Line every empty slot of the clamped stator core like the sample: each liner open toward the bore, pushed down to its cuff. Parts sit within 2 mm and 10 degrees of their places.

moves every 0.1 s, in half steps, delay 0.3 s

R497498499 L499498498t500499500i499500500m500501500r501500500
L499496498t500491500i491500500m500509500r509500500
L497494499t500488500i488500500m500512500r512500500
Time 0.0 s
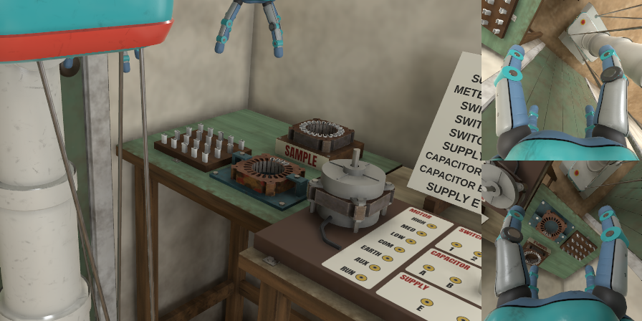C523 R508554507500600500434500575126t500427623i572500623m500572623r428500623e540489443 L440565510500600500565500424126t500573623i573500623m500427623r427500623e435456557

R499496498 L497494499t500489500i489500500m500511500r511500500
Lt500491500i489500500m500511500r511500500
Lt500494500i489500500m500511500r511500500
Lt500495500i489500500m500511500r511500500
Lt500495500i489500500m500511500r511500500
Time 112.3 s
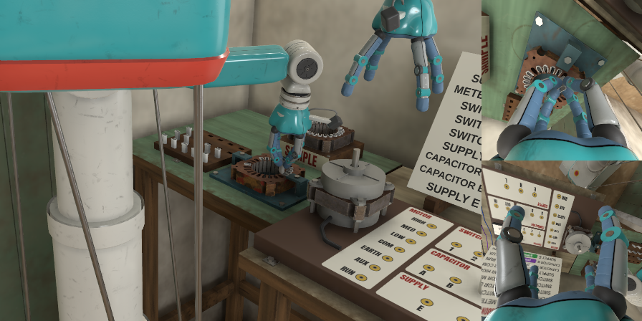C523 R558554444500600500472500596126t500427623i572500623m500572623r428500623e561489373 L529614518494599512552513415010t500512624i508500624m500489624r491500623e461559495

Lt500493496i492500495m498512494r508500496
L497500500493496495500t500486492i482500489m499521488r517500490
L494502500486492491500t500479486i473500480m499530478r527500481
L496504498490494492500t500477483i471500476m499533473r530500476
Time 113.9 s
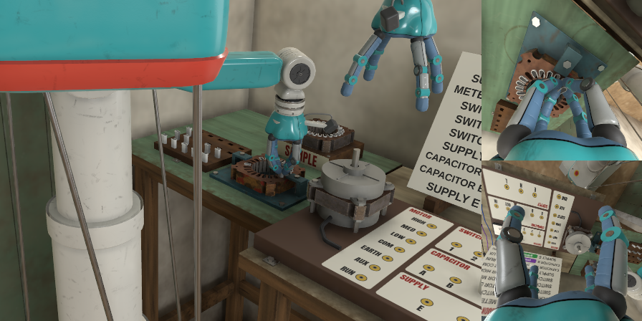C523 R557554444500600500472500596126t500427623i572500623m500572623r428500623e561489373 L529619518499600506555505417007t500510623i506500622m500490623r492500623e460559494

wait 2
L497506500491496502500t500470475i463500460m500540459r539500460
L499498501486494502500t500472478i465500464m500538464r537500464
L500498500490494501500t500489494i485500491m500516491r515500491
L500496500t500501500i501500500m500499500r499500500e500498508
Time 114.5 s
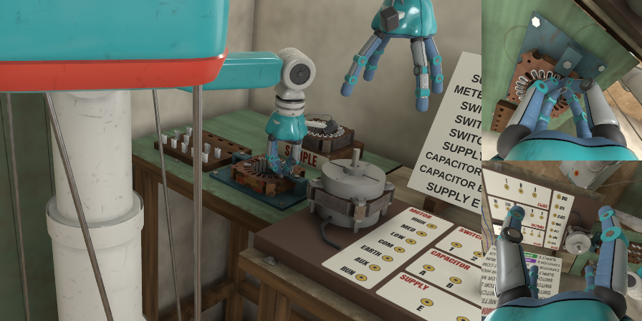C523 R557554444500600500472500596126t500427623i572500623m500572623r428500623e561489373 L529619518499600505555505417007t500510623i506500622m500490623r492500622e460559495

Lt500502500i502500500m500498500r498500500
Lt500503500i503500500m500497500r497500500
Lt500503499i503500499m500497499r497500499
Li503500500m500497500
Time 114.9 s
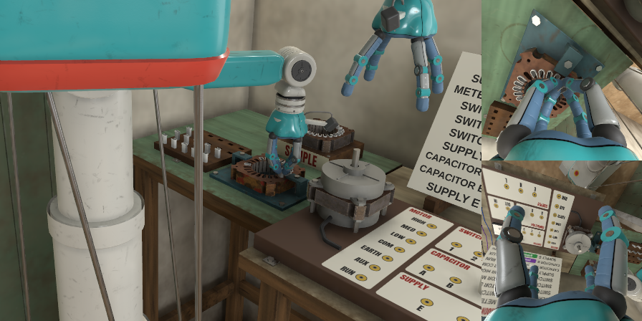C523 R558554444500600500472500596126t500427623i572500623m500572623r428500623e561489373 L529618518498600499558501419009t500511623i506500622m500489623r491500623e461559496

Lt500501500m500498500
Li505500500r497500500
Li505500501m500499500r498500501
L499494499500502500500r498500501
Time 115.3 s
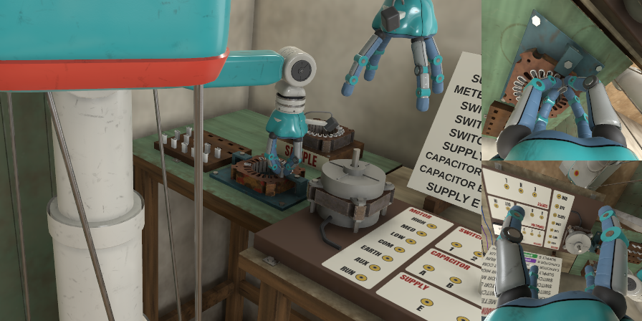C523 R558554444500600500472500596126t500427623i572500623m500572623r428500623e561489373 L529618518498600499558501419015t500515622i510500622m500486623r488500622e461559496

L499482499501504499500t500501500
L499470499500506497500
L497470497502510496500
L497478497t500496500i496500500m500504500r504500500
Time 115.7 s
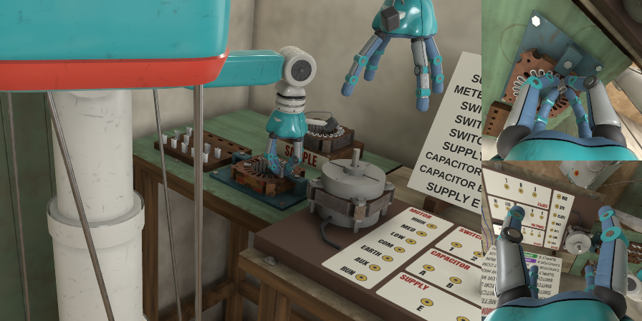C523 R558554444500600500472500596126t500427623i572500623m500572623r428500623e561489373 L529618518498600499558500418017t500515623i514500623m500485623r485500623e461559496

L499488499501482499500i495500500m500505500r505500500
L500494500501454499500t500496500r505500500
L499498499501430499500t500496500i495500500m500505500r506500500
L499500499500418500500t500496500i495500500m500505500r505500500
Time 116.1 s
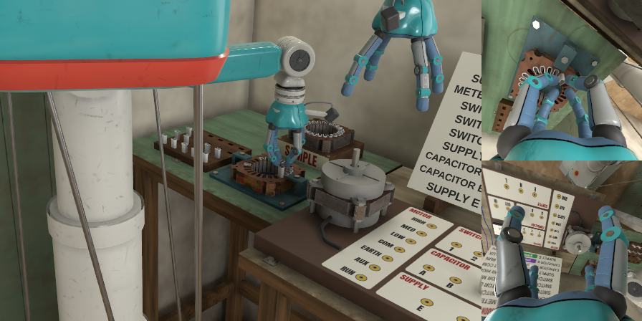C523 R558554444500600500472500596126t500427623i572500623m500572623r428500623e561489373 L529613517500600500553500415017t500515623i515500623m500485623r485500623e459559496

L499502499500424500500t500496500i495500500m500505500r506500500
L499504499500438500500t500496501i494500500m500506500r506500500
L500504500500464500500t500495500m500506499
L500504500t500494500i495500499m500506499
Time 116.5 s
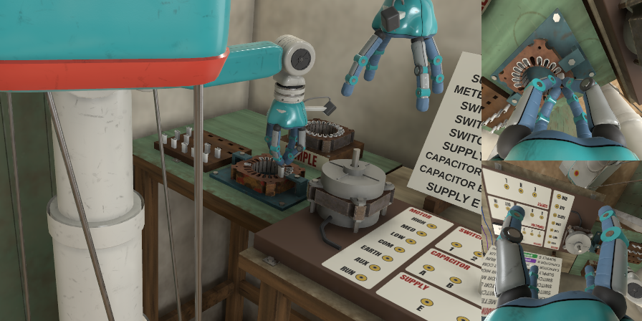C523 R558554444500600500472500596126t500427623i572500623m500572623r428500623e561489373 L529613517501600501586500449006t500510623i509500623m500490623r491500624e462559489

L497508500t500494497i491500496m500509496r509500495
L494512500t500493496i490500495m500510495r510500494
L493516498t500494497i492500496m500509496r509500496
L493522498t500493496i491500495m500510495r510500495e493502507
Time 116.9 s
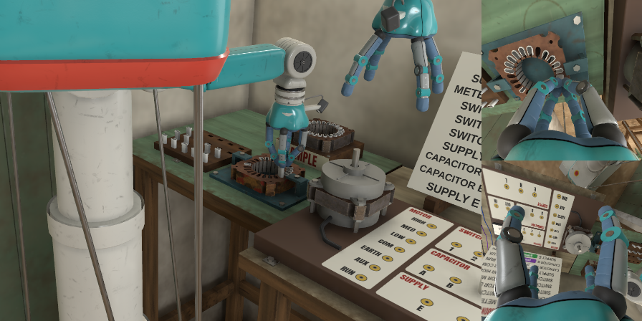C523 R558554444500600500472500596126t500427623i572500623m500572623r428500623e561489373 L529614517501600501597500476002t500508625i507500625m500492625r493500625e464559484

L493528498
L493532498t500494497m500509496r509500495
L494532497t500494497i492500496
L494532497m500508496
